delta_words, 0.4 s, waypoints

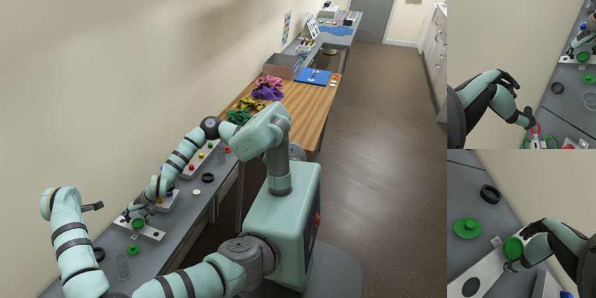R -314 905 847, -1 100 0, -99 -1 15, 62, tips 13 2 105, 17 76 105, 3 76 105. L -416 689 611, 0 100 0, 64 0 -76, 29, tips 13 -11 91, 13 -68 92, 5 -36 62. Base. Camera 1764, 1 56 83, 100 -2 0

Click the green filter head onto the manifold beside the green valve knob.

R right 1 down 10 tipaway 0 close 9t500502500i500494500m500492500 L right 0 tipaway 0 close 1t500500500i500499500m500500500 B500500500
